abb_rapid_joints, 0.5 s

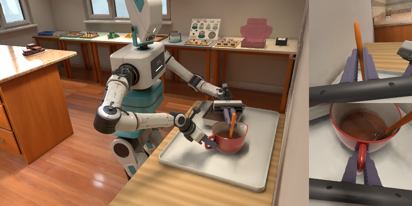R joints 75 76 -99 125 -121 30 19, 467 -203 52, 52 47 -71, 67 -74 0, 14. L joints 50 4 -57 72 -75 29 -61, 551 -230 187, 23 -97 -7, -97 -23 0, 12. Torso joints 373. Base. Camera 596 -1194 762, -34 83 -44, 94 35 -7
T_ROB_R: MoveAbsJ [75.2,75.7,-99.1,124.7,-120.7,29.7,18.9], vmax, fine, tool0;
T_ROB_R: g_MoveTo 13.9;
T_ROB_L: MoveAbsJ [50.5,4.2,-56.7,72.4,-75.3,28.6,-60.5], vmax, fine, tool0;
T_ROB_L: g_MoveTo 11.9;
Set_torso [372.6];
Set_base [0.0,0.0,0.0];

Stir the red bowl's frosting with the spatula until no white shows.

T_ROB_R: MoveAbsJ [75.2,75.6,-99.1,124.7,-120.6,29.7,18.8], vmax, fine, tool0;
T_ROB_R: g_MoveTo 0.0;
T_ROB_L: MoveAbsJ [47.5,14.3,-52.5,80.1,-71.6,33.2,-62.1], vmax, fine, tool0;
T_ROB_L: g_MoveTo 0.0;
